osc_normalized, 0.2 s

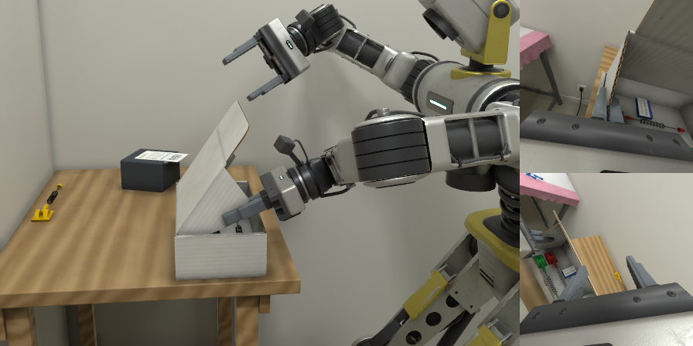R 464 -81 321, 82 36 -45, 55 -24 80, 70. L 498 85 109, 91 2 -41, 3 -100 2, 2. Base. Camera 562 1063 485, -11 -95 -29, -99 11 1

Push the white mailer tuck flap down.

[0.065, 0.080, 0.014, -0.095, -0.136, 0.158, -0.27, 0.000, 0.000, 0.000, 0.000, 0.000, 0.000, 0.95, 0.000, 0.000, 0.000]
